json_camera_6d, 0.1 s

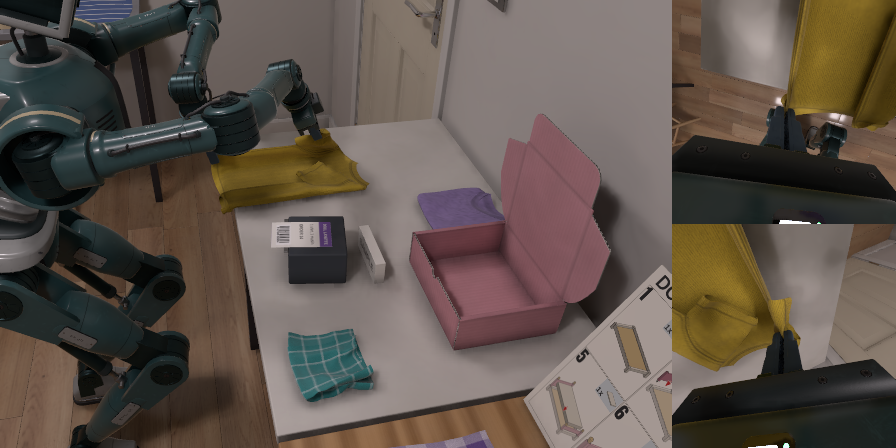R -48 -216 1500, 29 46 84, -22 -82 53, 3. L -285 -156 1464, 11 60 79, 22 76 -61, 3. Base. Camera 830, 3 -79 -61
{"right": {"position": [-0.048, -0.216, 1.500], "rotation": [-0.930, 0.341, 0.140, -0.221, -0.821, 0.526], "gripper": 0.003}, "left": {"position": [-0.285, -0.156, 1.464], "rotation": [0.970, -0.240, 0.048, 0.219, 0.764, -0.608], "gripper": 0.003}, "base": [0.000, 0.000, 0.000]}

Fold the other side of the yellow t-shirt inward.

{"right": {"position": [-0.045, -0.208, 1.492], "rotation": [-0.941, 0.273, 0.201, -0.148, -0.865, 0.480], "gripper": 0.000}, "left": {"position": [-0.283, -0.150, 1.458], "rotation": [0.975, -0.221, 0.037, 0.208, 0.831, -0.516], "gripper": 0.001}, "base": [0.000, 0.000, 0.000]}
